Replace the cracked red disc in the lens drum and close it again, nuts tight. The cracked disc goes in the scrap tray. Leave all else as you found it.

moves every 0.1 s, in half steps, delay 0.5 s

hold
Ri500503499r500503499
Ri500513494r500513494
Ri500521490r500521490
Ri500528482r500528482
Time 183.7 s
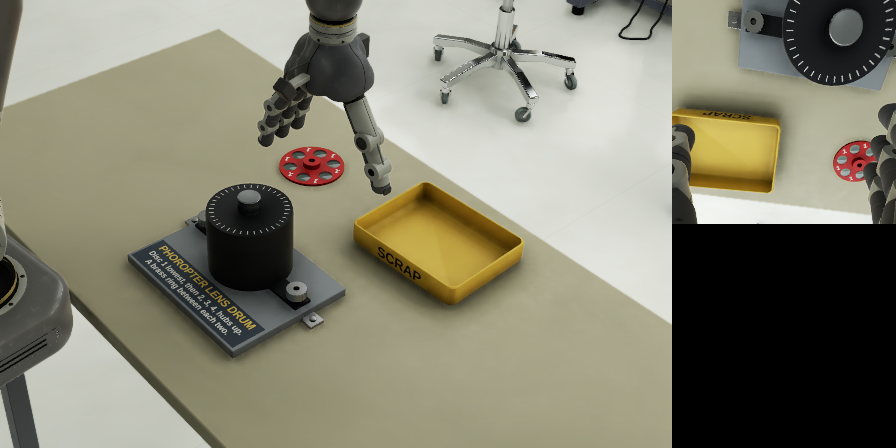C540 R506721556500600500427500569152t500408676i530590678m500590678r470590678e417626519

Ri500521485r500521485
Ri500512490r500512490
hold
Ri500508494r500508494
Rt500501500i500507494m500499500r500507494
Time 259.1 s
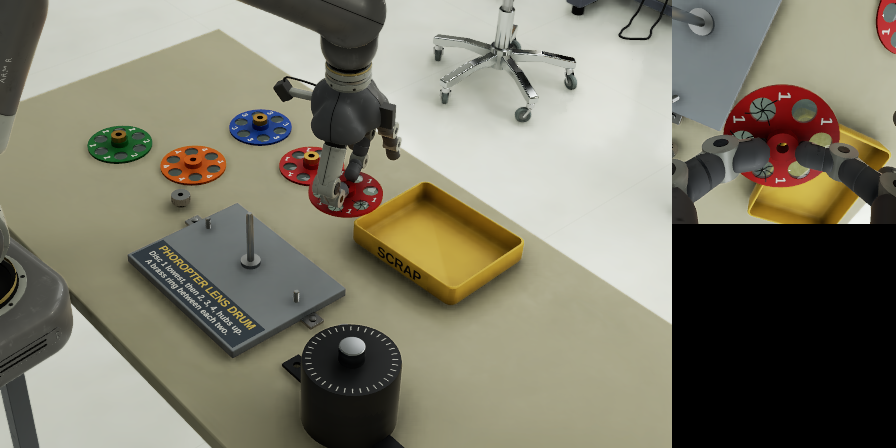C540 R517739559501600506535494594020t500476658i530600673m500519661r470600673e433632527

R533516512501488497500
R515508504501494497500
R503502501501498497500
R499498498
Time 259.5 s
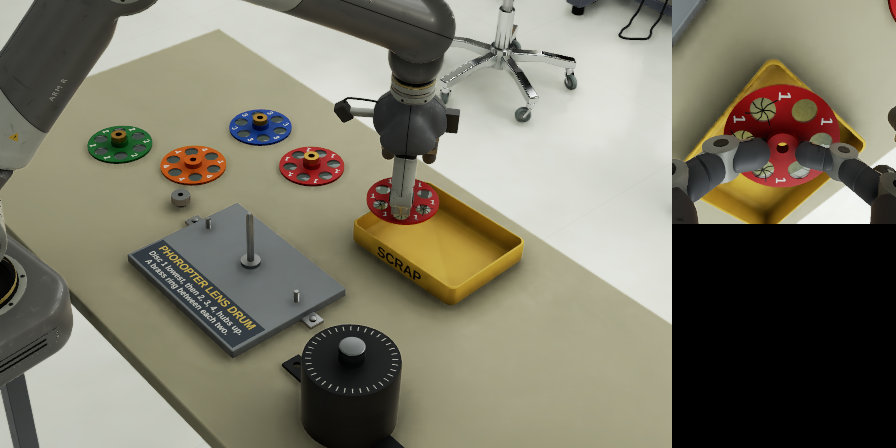C540 R537747566499600507508493599020t500477659i530596675m500519661r470596675e452645530

hold
hold
hold
R497508497500506500500
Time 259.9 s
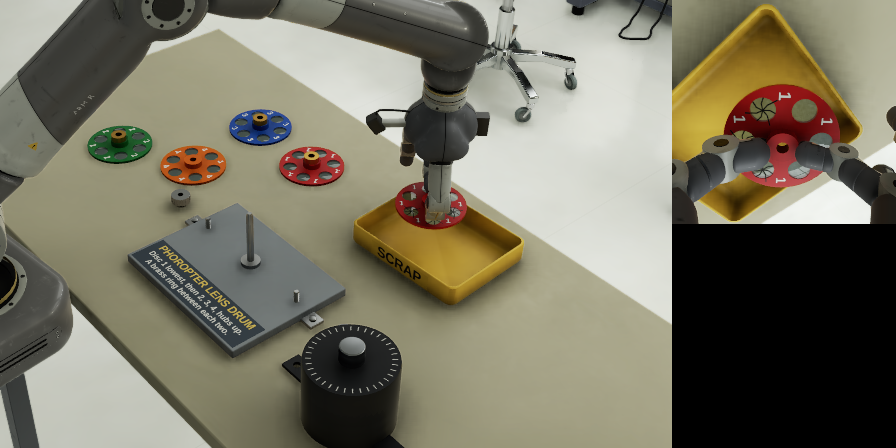C540 R544750568499600508499492600020t500477659i530596676m500519661r470596676e456649531

R494522496500510500500
R495538498
R496548500500502500500
R498542501
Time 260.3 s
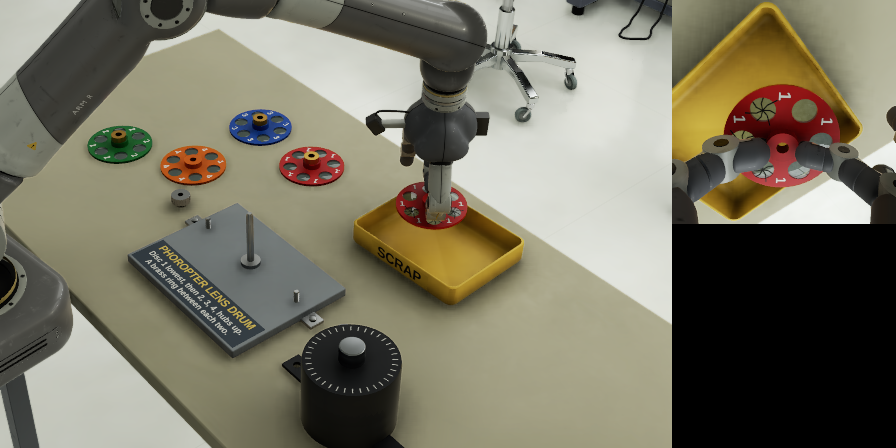C540 R544750568500600508499492600020t500477659i530596676m500519661r470596676e456648531

R500530500
R500514500
hold
hold
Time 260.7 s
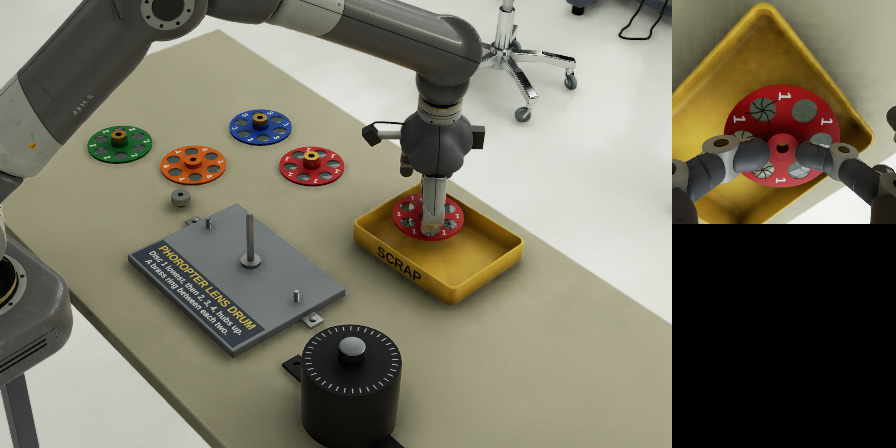C540 R543757568500600508504492600020t500477659i530596676m500519661r470596676e457650531

R500498500
hold
R500500500t500506497m500490496
R500502500t500500499m500499500
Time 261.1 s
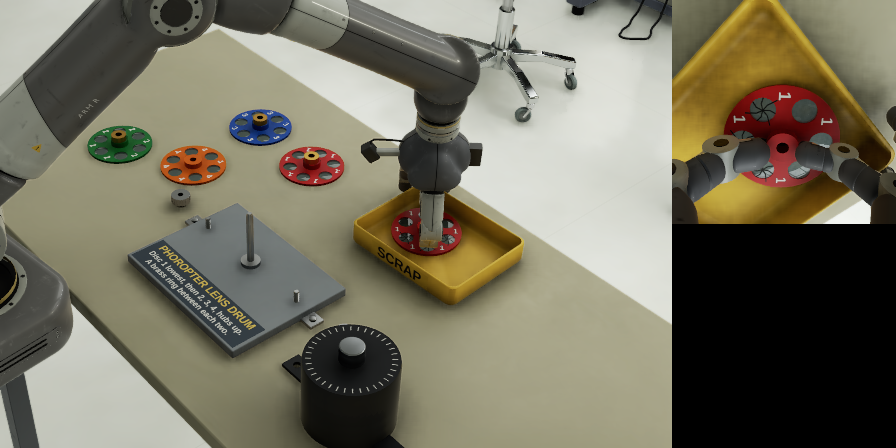C540 R542762568500600508504492600020t500477659i530596676m500519661r470596676e458651532

R500504500t500498500m500501500
Rt500497500m500503500
Rt500495500m500505499
Rt500497500i500511494m500505499r500511495
R500492500i500519489r500517491
R500480500i500520488r500517490
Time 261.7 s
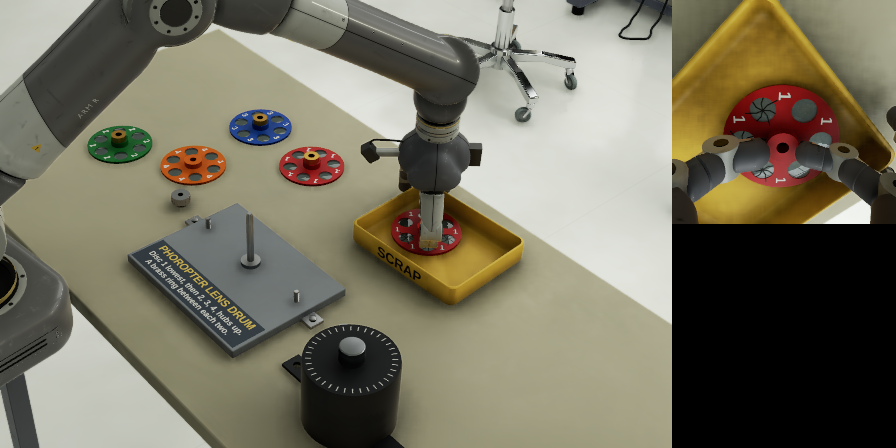C540 R543762568500600508504492600020t500476658i530596676m500519661r470596676e458651532

R498460501500502500500i500518488r500515489
R496442502t500501500i500512491r500513490
R488444512500506500500t500501500i500508494r500511492
R471462530500516500500
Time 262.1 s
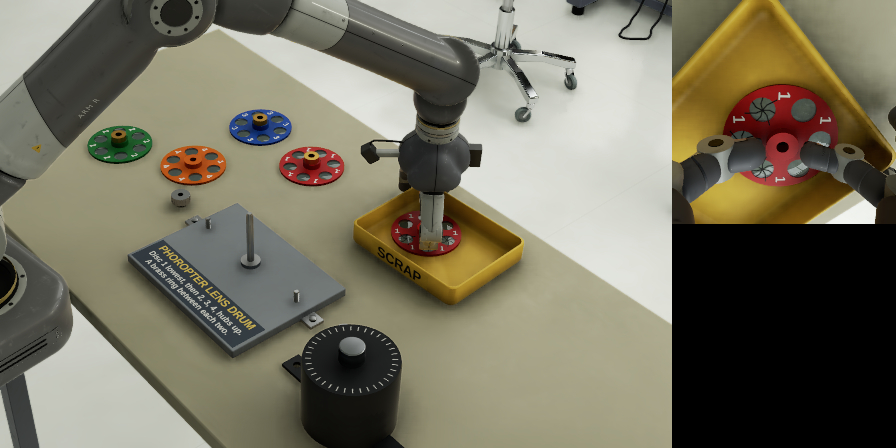C540 R543762568500600508504492600028t500473658i530604671m500524660r470604672e458651532

R454482546498524501500i500502498r500503498
R444494557498532501500
R436500564499536503500i500502498
R433502568499536503500i500504497r500501499
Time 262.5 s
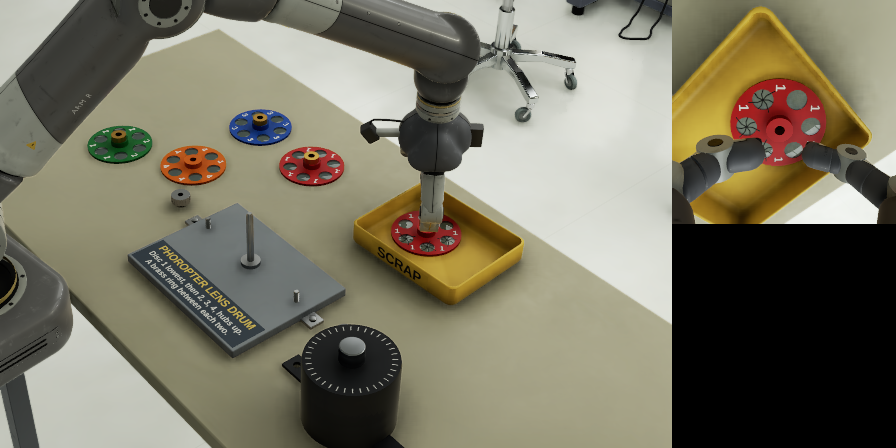C540 R541751569501600508507492599029t500473658i530623659m500525660r470622660e454647531

R433502568498536501500
R434504565500536500500i500502498
R434508565500536500500
R434510565498536501500
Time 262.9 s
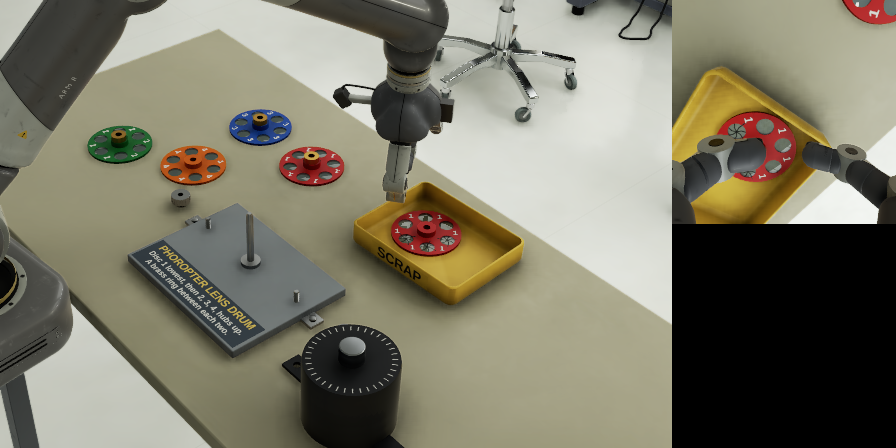C540 R529748581502600507530493595028t500473658i530622660m500525660r470624658e445642536

R436510564498536501500
R441512560500534500500
R453516548501526502500
R471518530501514502500
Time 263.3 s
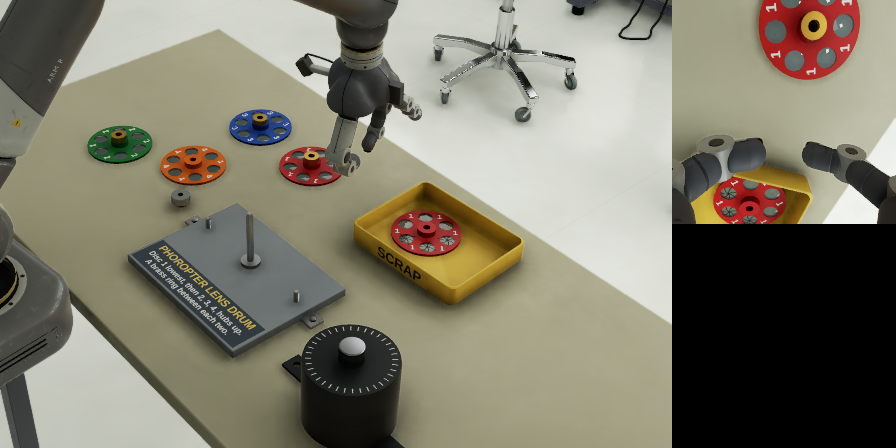C540 R515750596504600505555494583028t500473658i530625657m500525660r470624657e437639543

R488516512500506500500
hold
hold
R500500500
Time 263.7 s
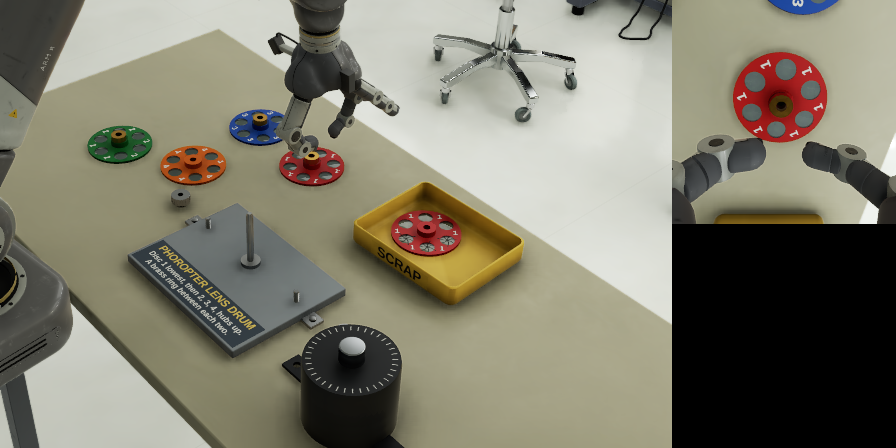C540 R502753609504600504574495567028t500473658i530625657m500525660r470625657e431639550

hold
R500504500
R500510500
R502522499
R502534499
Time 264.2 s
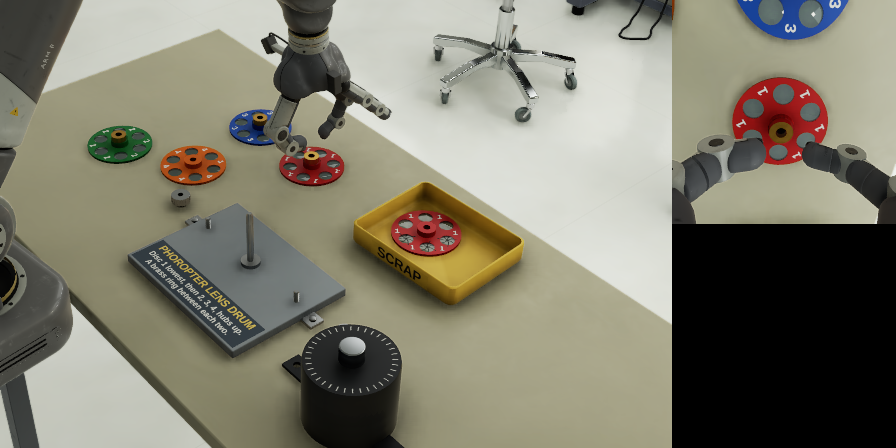C540 R500755610504600503576495565028t500473658i530625657m500525660r470625657e431639551

R500534500
R500524500
R500514500
hold
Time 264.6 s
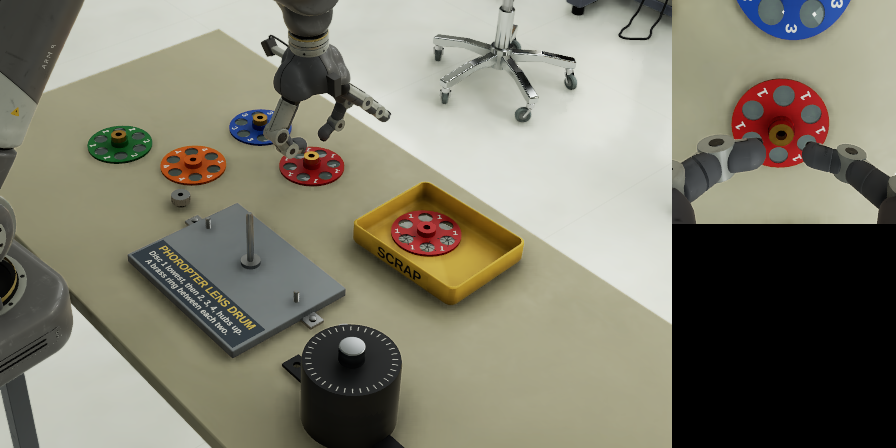C540 R500757610504600503576495565028t500473658i530625657m500525660r470625657e431640552

hold
hold
hold
R498502501t500504500m500496500
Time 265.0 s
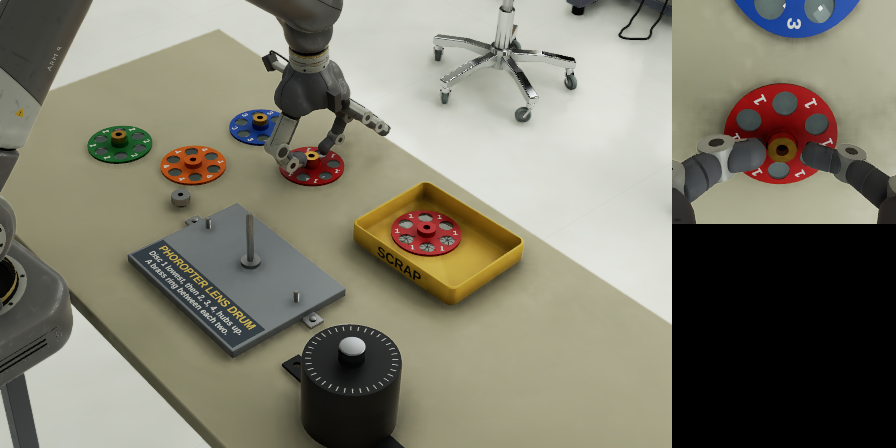C540 R500763610504600503576495565028t500473658i530625657m500525660r470625657e433642553

R497504499t500505500m500495500
Rm500495500
Rt500504500m500495500
Rt500500499m500497498r500499500
Rt500504497i500494505m500490495r500496504
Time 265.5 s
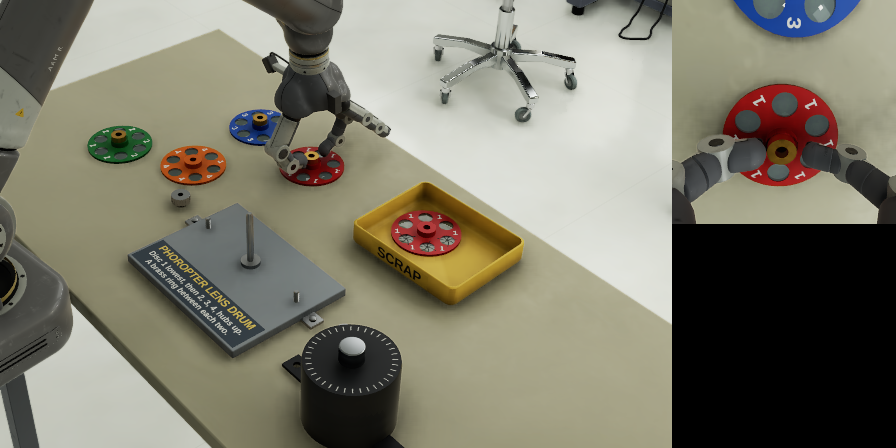C540 R500763610504600503576495565028t500474658i530625657m500524660r470625657e433642553

Rt500508495i500493506m500485491r500493506
Rt500509495i500493506m500484492r500492506
R500496500t500511495i500492506m500483492r500492506
R500492500i500492506r500492506
R500484500i500492506r500492505
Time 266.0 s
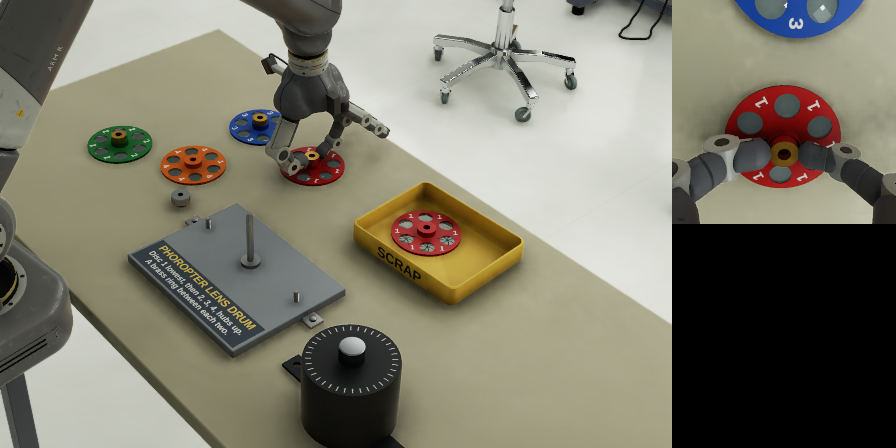C540 R500764610504600503576495565021t500477658i530624657m500521660r470623658e433642553

R498476496500502500500t500511494i500492505m500483491r500492505
R493462479500506500500i500492505r500492505
R487452460500510500500i500492505r500492505
R480448437500514500500i500492504r500492505
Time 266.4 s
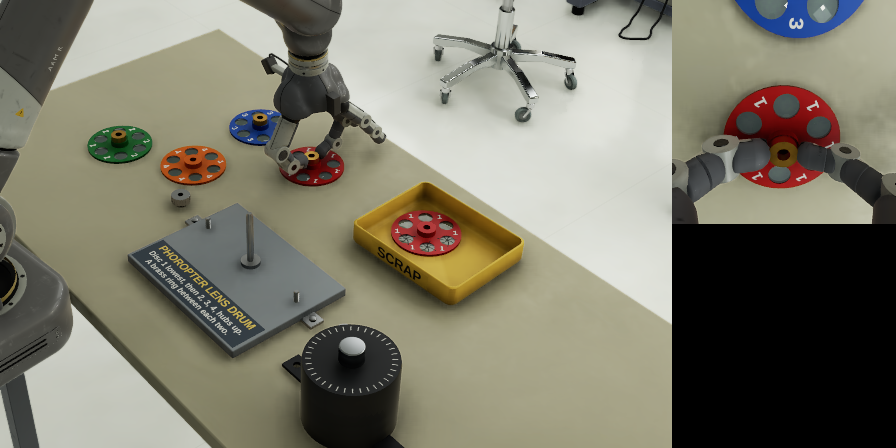C540 R500763610504600503576495565020t500477658i530616664m500520660r470615665e433642553

R475452421500518500500r500492504
R472452414500518500500
R471452412499520503500i500496502
R471452412499520503500i500496502r500497501
